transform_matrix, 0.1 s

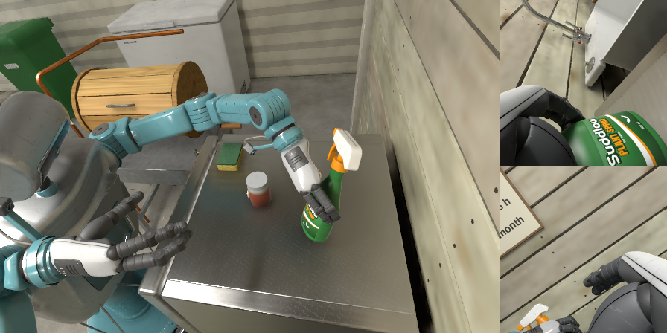R 531 -87 282, 49 85 -18, 87 -49 8, 96, tips 15 -12 123, 21 106 124, 4 106 125. L 767 75 110, 44 -3 -90, -35 92 -20, 73, tips 16 -4 125, 21 -92 126, 4 -92 126. Camera 764 -279 599, -25 66 -71, 97 19 -16
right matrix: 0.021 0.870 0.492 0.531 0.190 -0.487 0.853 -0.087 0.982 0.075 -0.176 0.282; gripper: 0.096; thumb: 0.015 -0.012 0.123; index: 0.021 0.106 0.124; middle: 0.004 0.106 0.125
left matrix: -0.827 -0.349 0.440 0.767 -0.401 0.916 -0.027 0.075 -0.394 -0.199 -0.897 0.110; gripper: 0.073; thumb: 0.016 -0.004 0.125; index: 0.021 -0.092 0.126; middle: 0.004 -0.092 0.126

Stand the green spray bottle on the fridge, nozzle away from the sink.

right matrix: 0.021 0.870 0.492 0.530 0.190 -0.487 0.853 -0.087 0.982 0.076 -0.176 0.282
left matrix: -0.803 -0.257 0.537 0.769 -0.289 0.957 0.025 0.063 -0.521 -0.135 -0.843 0.110; gripper: 0.059; thumb: 0.016 -0.032 0.122; index: 0.020 -0.073 0.126; middle: 0.004 -0.081 0.124
